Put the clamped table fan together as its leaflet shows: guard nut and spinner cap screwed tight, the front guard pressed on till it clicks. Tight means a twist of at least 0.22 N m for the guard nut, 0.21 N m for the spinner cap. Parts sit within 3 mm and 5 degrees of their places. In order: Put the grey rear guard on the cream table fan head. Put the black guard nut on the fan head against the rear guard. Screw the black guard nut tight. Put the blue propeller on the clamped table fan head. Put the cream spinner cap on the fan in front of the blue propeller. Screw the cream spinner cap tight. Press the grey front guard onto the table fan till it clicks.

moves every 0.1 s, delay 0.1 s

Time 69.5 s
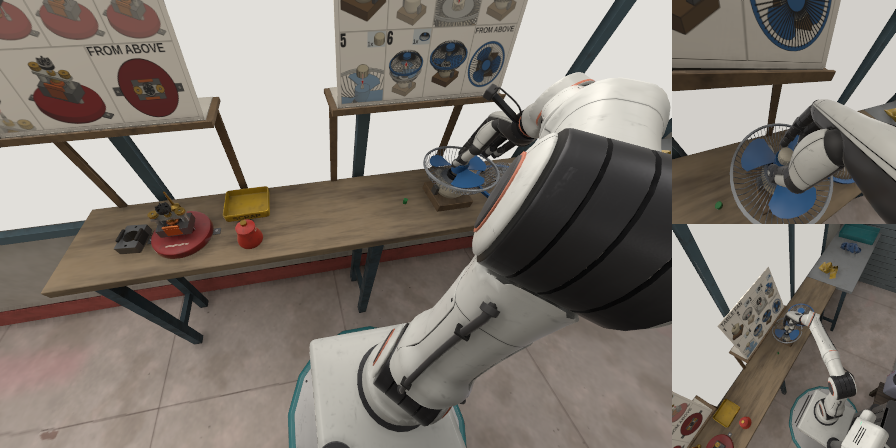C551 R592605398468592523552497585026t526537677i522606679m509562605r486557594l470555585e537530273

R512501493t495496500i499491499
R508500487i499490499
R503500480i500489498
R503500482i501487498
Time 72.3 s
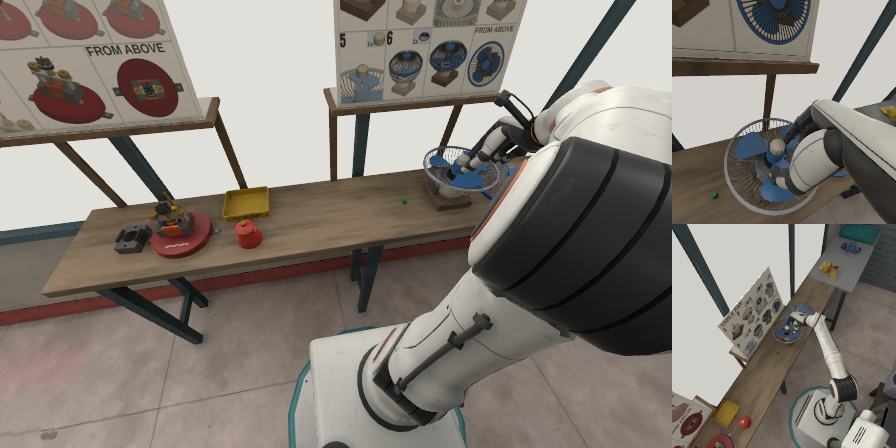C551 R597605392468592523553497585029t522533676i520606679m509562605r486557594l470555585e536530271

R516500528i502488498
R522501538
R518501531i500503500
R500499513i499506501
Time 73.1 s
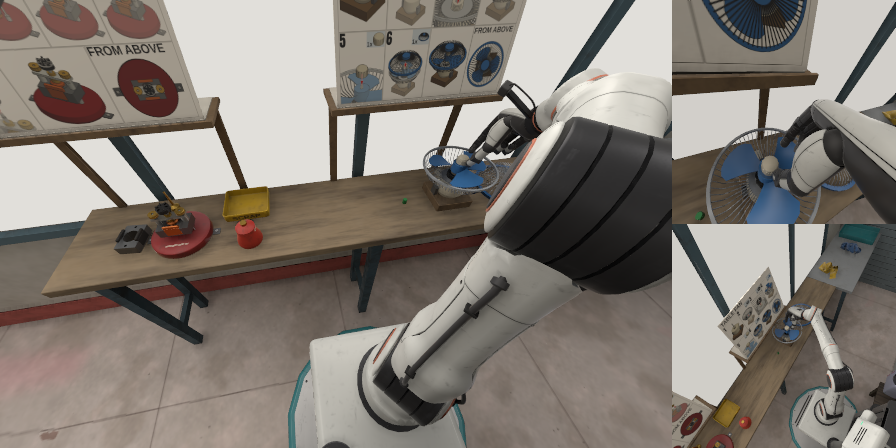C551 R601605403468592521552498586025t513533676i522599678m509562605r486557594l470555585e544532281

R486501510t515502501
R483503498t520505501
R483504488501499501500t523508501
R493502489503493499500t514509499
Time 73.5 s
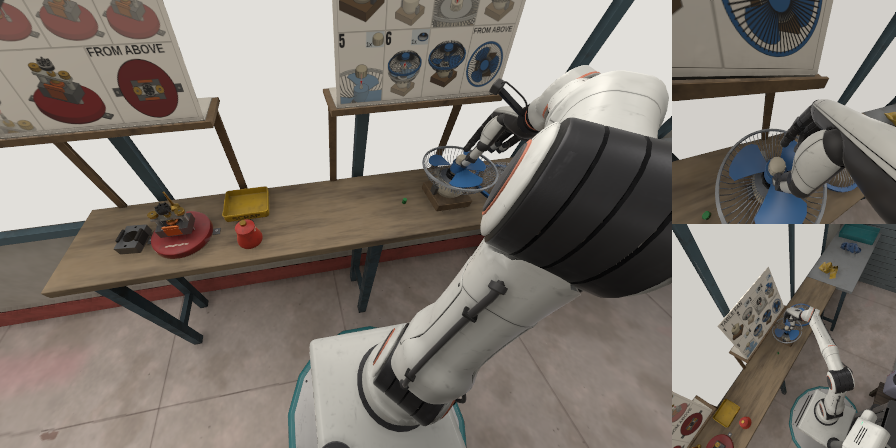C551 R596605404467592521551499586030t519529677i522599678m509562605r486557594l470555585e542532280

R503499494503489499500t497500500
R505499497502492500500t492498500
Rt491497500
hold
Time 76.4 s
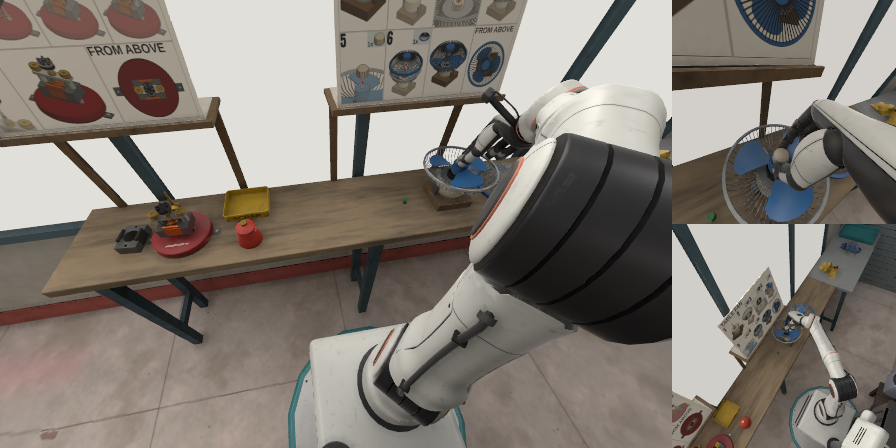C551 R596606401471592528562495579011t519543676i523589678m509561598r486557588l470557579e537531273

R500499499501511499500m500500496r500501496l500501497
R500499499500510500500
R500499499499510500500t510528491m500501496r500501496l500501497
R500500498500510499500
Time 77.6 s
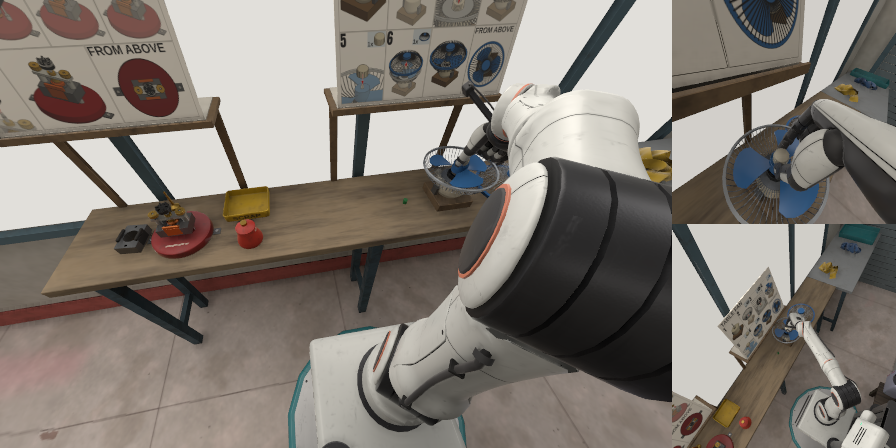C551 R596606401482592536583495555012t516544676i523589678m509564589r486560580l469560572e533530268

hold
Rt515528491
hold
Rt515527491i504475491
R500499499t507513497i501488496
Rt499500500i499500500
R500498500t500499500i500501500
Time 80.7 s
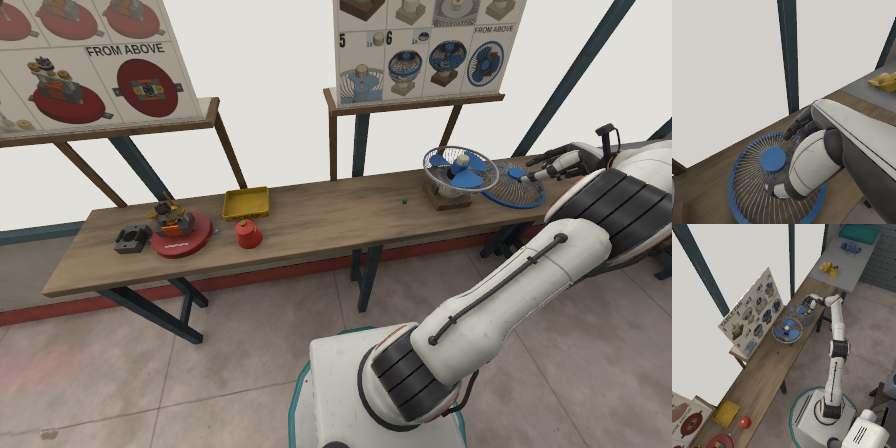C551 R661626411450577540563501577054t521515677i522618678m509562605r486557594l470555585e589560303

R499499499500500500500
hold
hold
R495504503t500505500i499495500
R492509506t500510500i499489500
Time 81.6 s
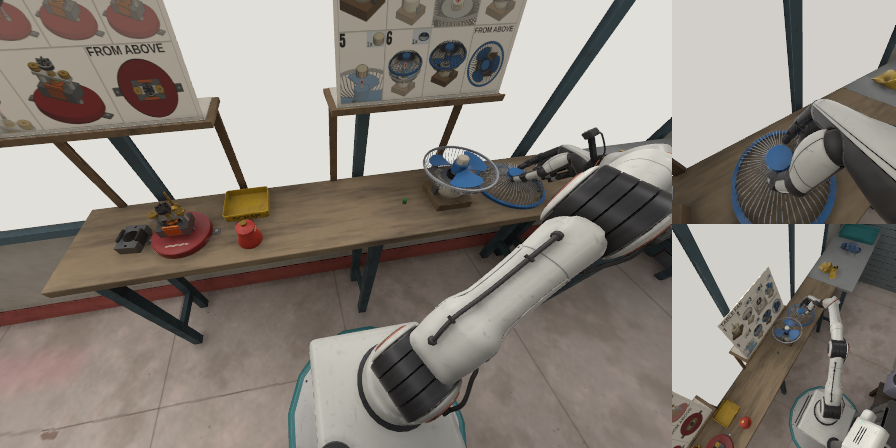C551 R658630414450577540564501577038t521526677i521607678m509562605r486557594l470555585e588560304

Rt499505499i500492499
Rt499500499
R498504500
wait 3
Rt500503499i501496499
Rt500508499i501491499m500500497r500501497l500500498
Rt500513498i501486498m500499495r500500496l501500496
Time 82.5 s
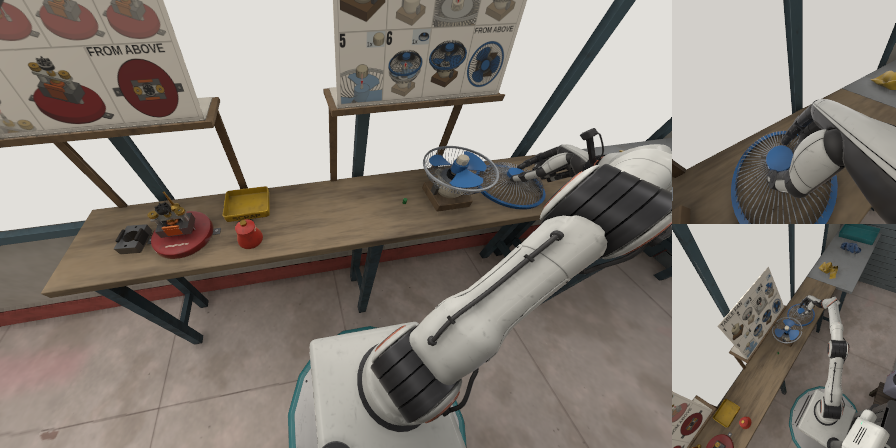C551 R658630414450577541564500577035t522527676i522605678m509562605r486557593l470555584e588560304

Rt500514498i501485498r500500496
R498502500m500500495r500500496l501501496
R498494500t500513498m500500495r500500496l501501496
R499483499i501488498r500501496
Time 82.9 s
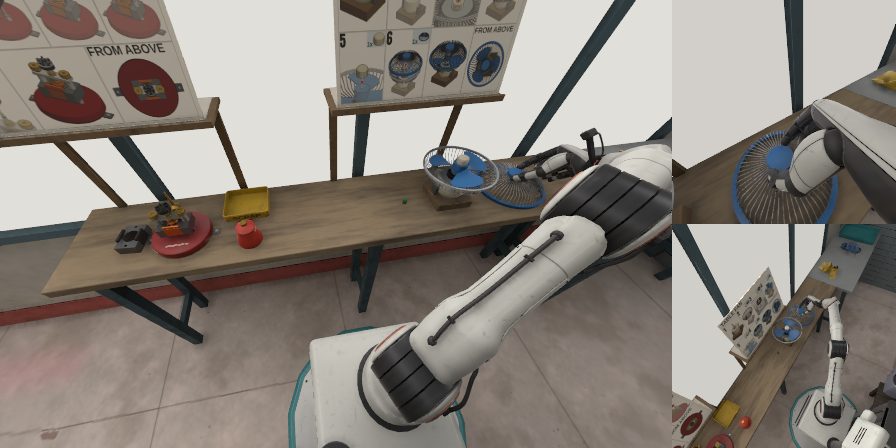C551 R658629414450577541564500577031t521529676i522601678m509562599r486557588l470556580e588560304

R502466499t501513498i501488498m500500496r500501496l500501497
R505455497500499500500t502513498m500500496r499501496l500501497
R507450496500498500500
R506449494500497500500m500501496r499501497l500501497
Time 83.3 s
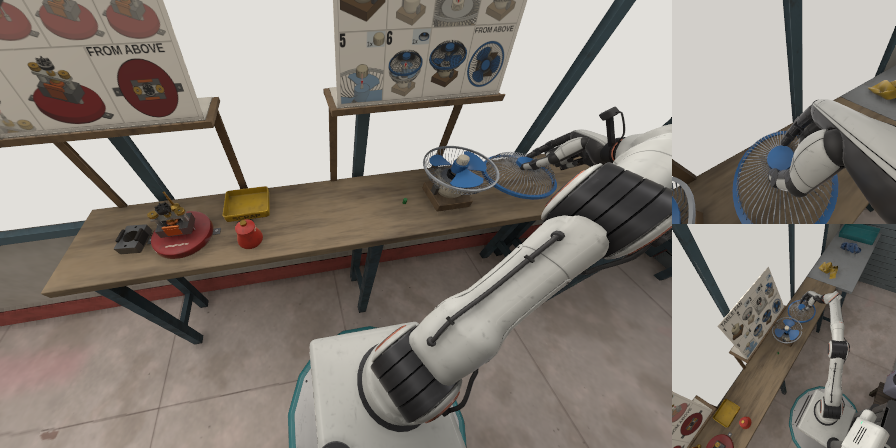C551 R659615413450577540563501578030t521530676i521601678m509562593r486558583l470557575e587559303

R499448492500497500500
R490450491500497500500
R478457489500496500500m500501498r500502498l500501499
R467465487500496500500
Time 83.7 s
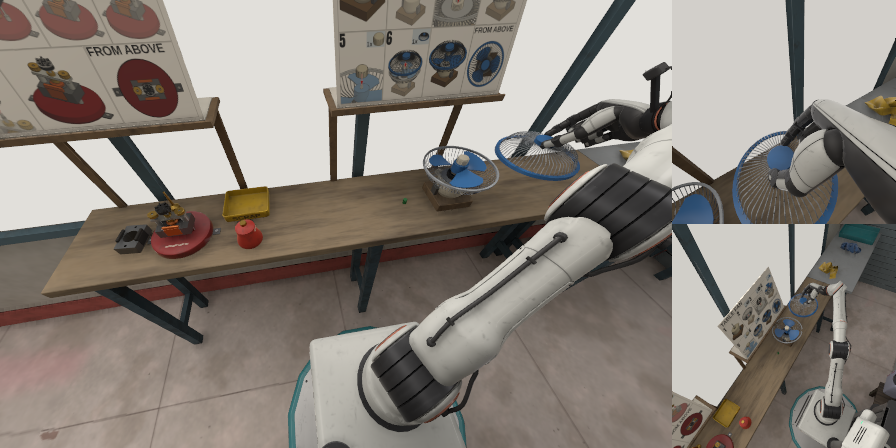C551 R657594410449577538560501580031t521530676i521601678m509563590r486558581l469558573e587558302

R458472486500497501500
R454479485500497501500
R453484486500496500500
R452487487
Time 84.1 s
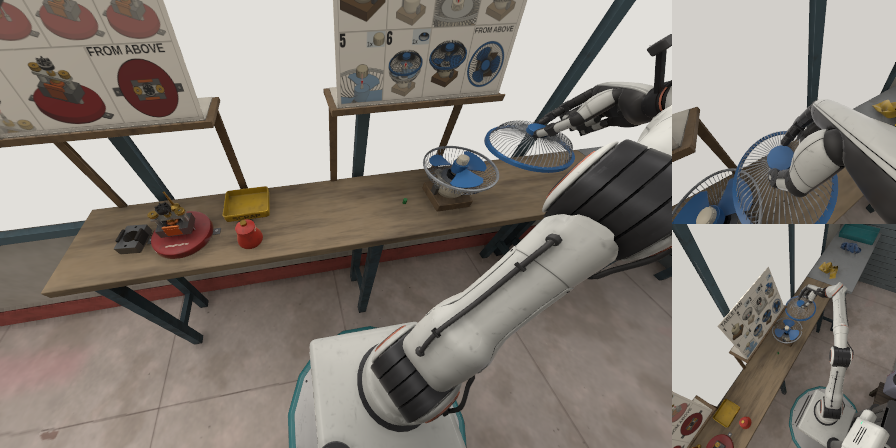C551 R639583404447577536557500582031t521530676i521601678m509564589r486560580l469559572e574545295

R450492490499497501500
R449499492499497501500
R450508496499497500500
R451514498499496500500
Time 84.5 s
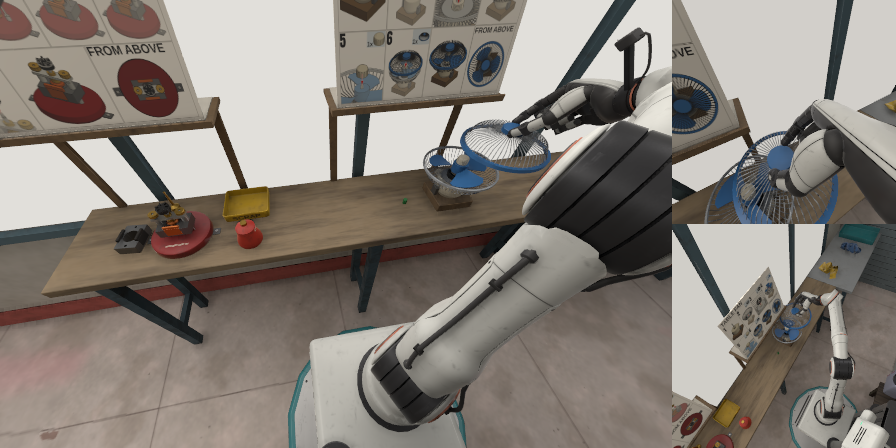C551 R615582400446577534554500584031t521530676i521601678m509564589r486560580l469559572e554535285

R454519500499496500500
R459521500500497501500
R472521499500497501500
R486518499
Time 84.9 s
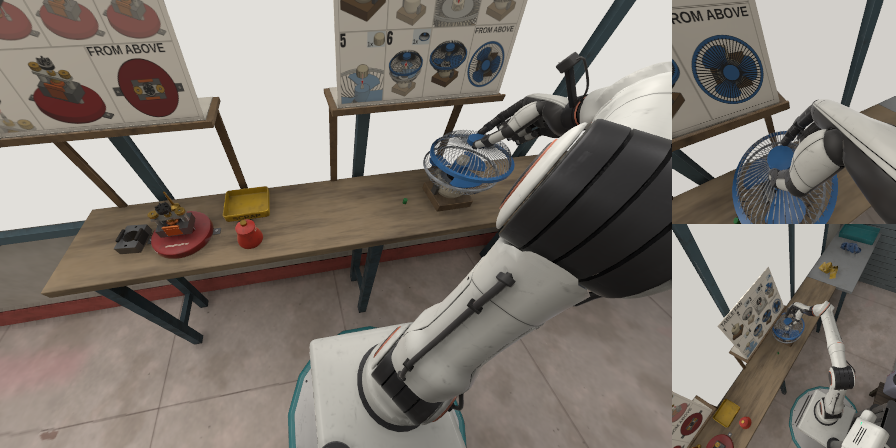C551 R598591400444577532550501587031t521530676i521601678m509564589r486560580l469559572e546532280

R495510500
hold
R500499499
hold
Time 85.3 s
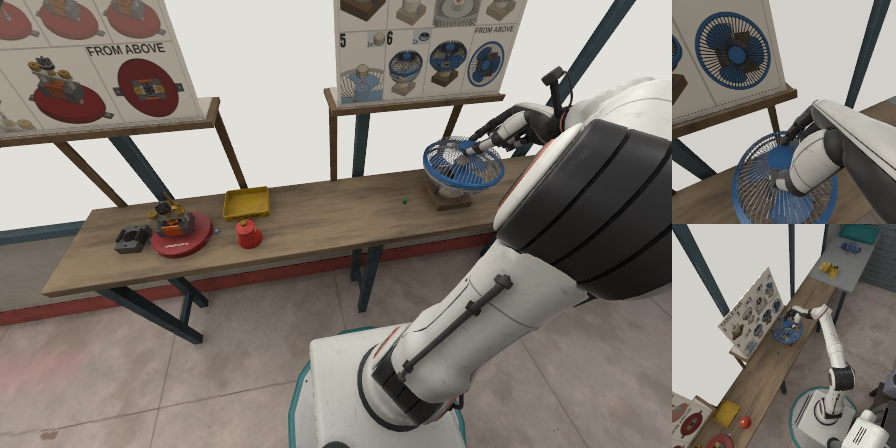C551 R597594401443576531549501587031t521530676i521601678m509564589r486560580l469559572e546532280

R500500499
R500502499
R500504499500500499500
R499504499
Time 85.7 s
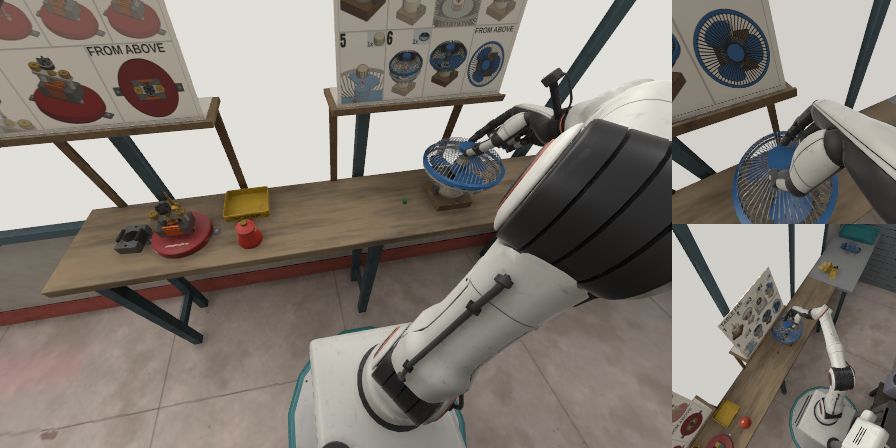C551 R597595400444577531549501587031t521530676i521601678m509564589r486560580l469559572e546532280

R499504500
R499504500
R500505499
R500505499
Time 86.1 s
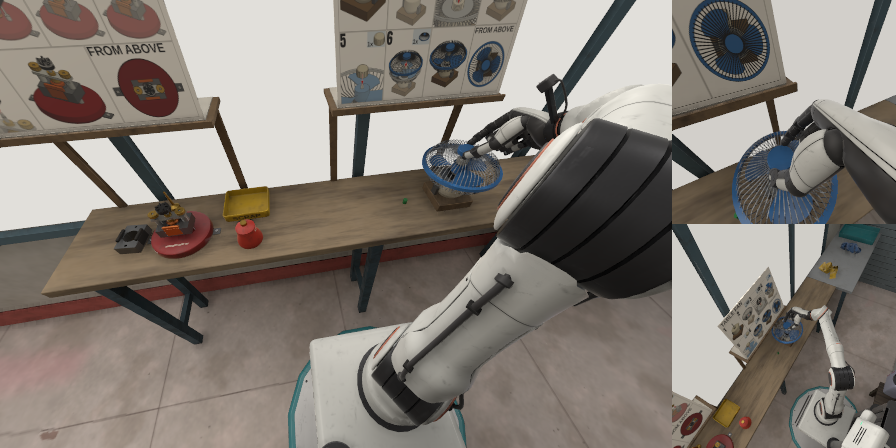C551 R597597401444577531549501587031t521530676i521601678m509564589r486560580l469559572e546532280

R500505499
hold
R500499500500500500500
hold
R500499499
hold
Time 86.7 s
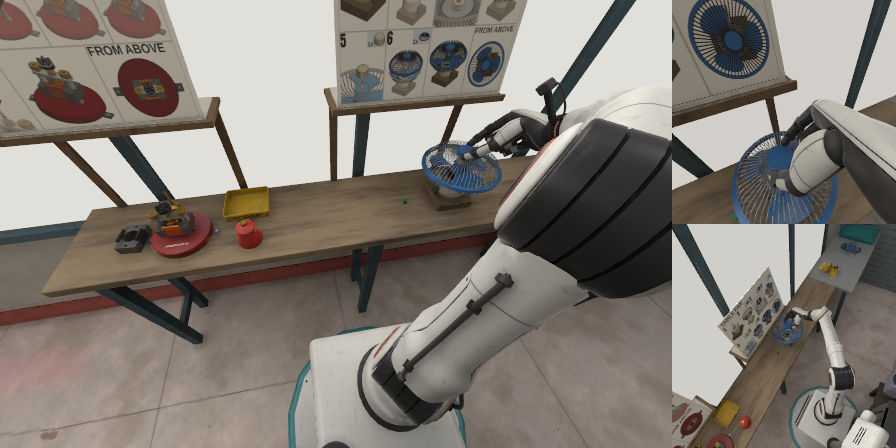C551 R597598401444577531549500587031t522530676i521601678m509564589r486560580l469559572e547532280

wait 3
R500498500
R500497500
R500496499
hold
hold
Rt498504500m500500502r500501501l501500501
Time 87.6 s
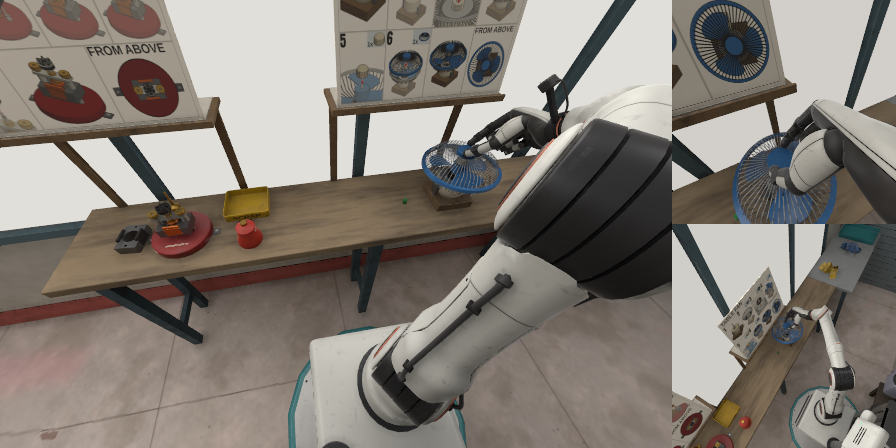C551 R597596401444577532549500587018t524539675i522593677m509564589r486560580l469559572e546532280

Rt498504500i500495499
hold
Rt499496500i500503500m500499504r500499502l501499502
R498502500t498482501i499518501m500498510r500495505l501499503
Rt498473501i499528501m500499508r500498507l501498507
R499499499t498473501i499526501m499500509r500499506l500498505
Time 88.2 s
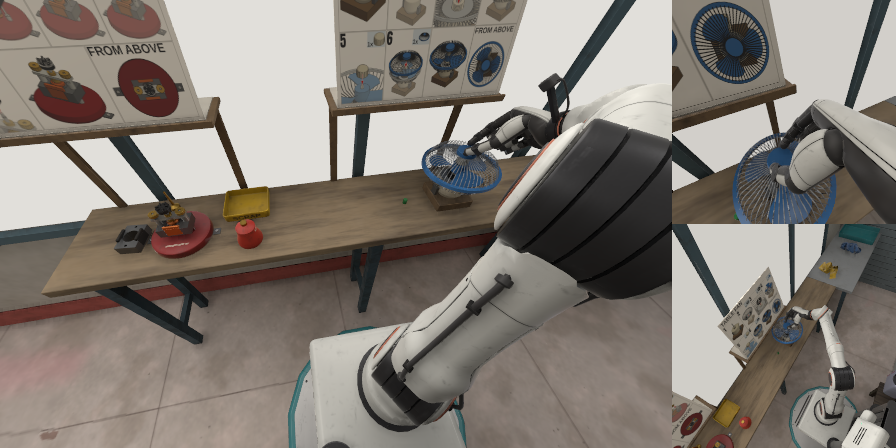C551 R597597401444577531549500587032t522530676i522603678m509562597r486557584l470558576e546532280

R500490499t500486500i500513500m499500507r500500504l500499503
R500481498r500500503l500500502
R501477493r500500503l500500502
R504478484t500501500r500500503l500500502
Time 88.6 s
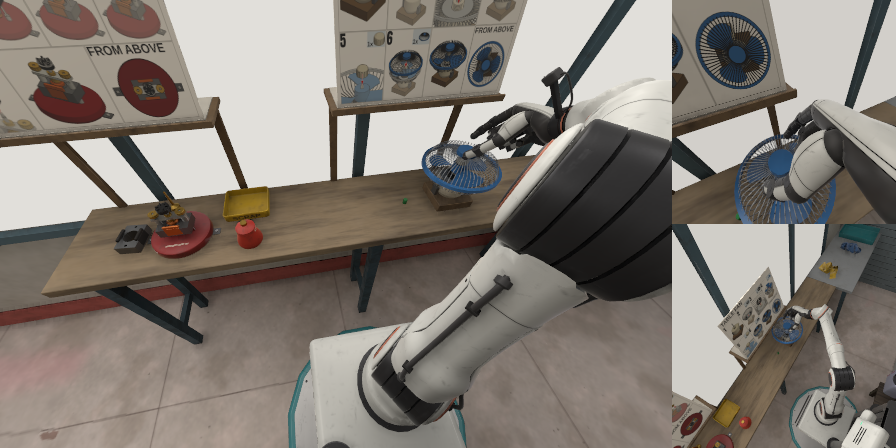C551 R597593400444577532549500587061t522510677i521622678m508562605r486557590l469557580e546532280

R510484470r500500503l500500502
R513490459
R511490455l501499502
R508487458
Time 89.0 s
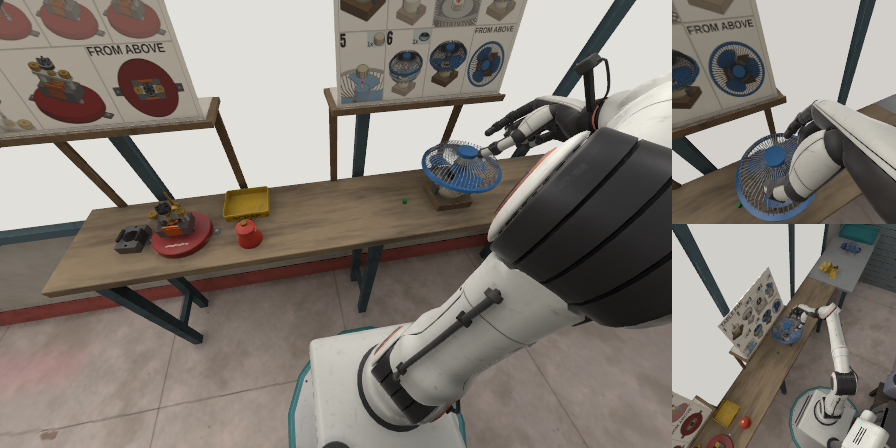C551 R601586389445577532550500587060t522511677i521622678m508562606r486557593l469557583e542531275

R502486468
R498488478
R497493490
R499497497
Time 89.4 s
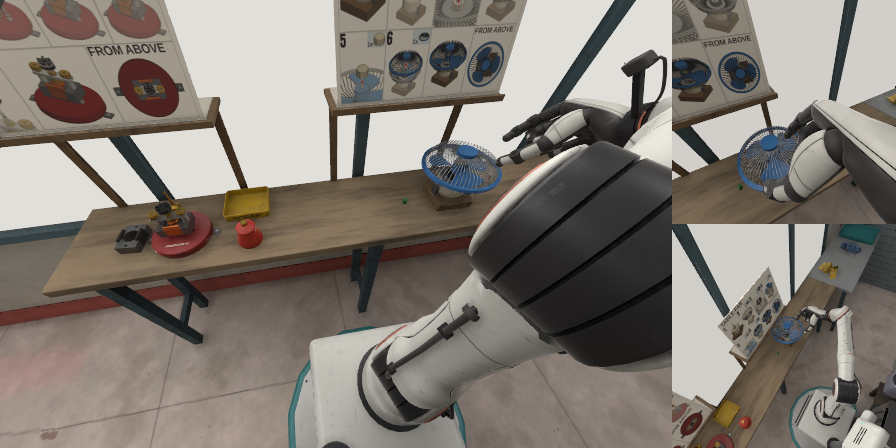C551 R602580374445577533550499587060t522511677i521622678m508562606r486557594l470556584e537530270

hold
hold
R499500500
hold
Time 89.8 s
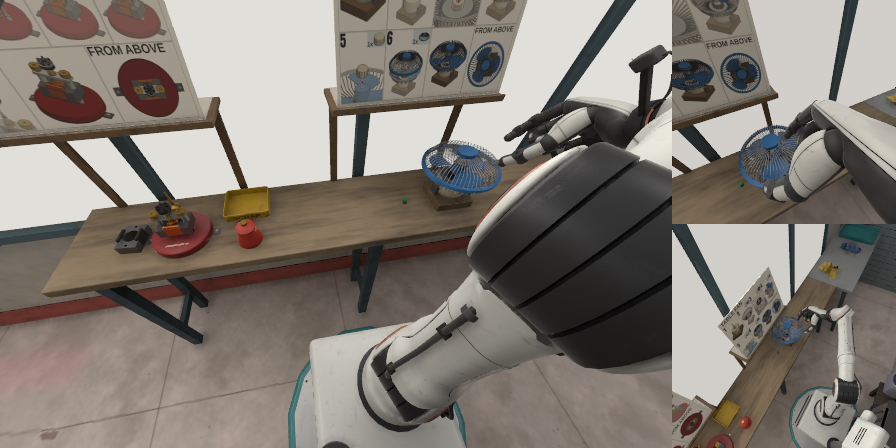C551 R602580374444577532549500587060t522511677i521622678m508562606r486557594l470556584e537530270

hold
hold
hold
hold
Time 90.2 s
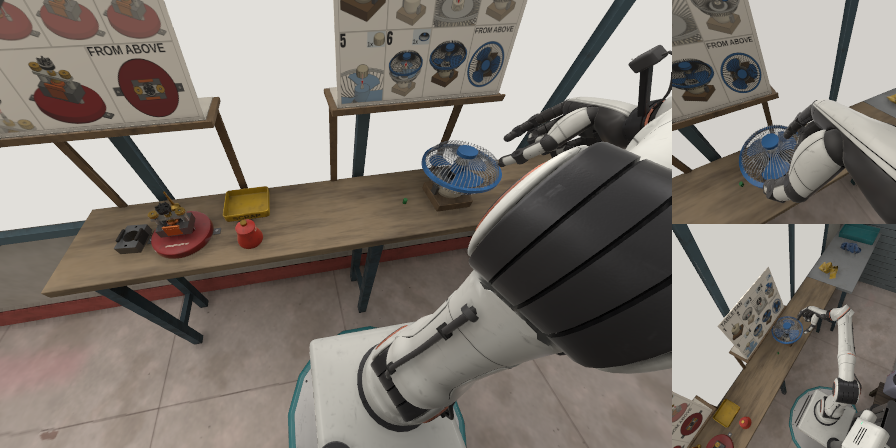C551 R602580374444577531549500587060t522511677i521622678m508562606r486557594l470556584e537530270

hold
hold
hold
hold
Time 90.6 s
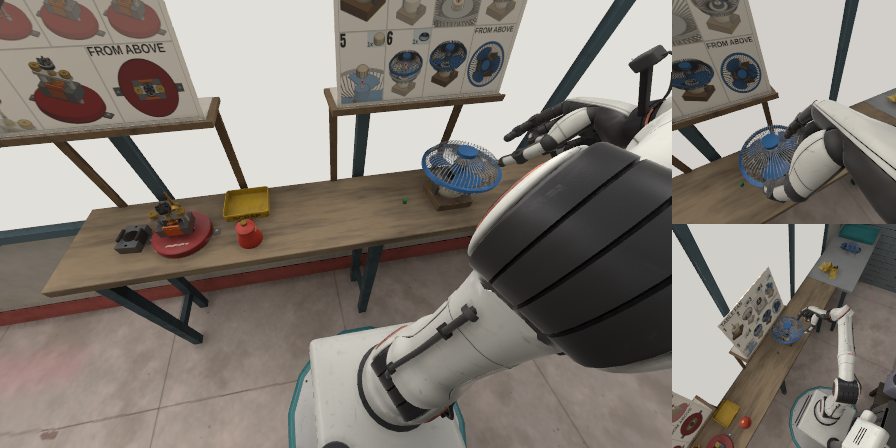C551 R602580374444577531549500587060t522511677i521622678m508562606r486557594l470556584e537530270

done
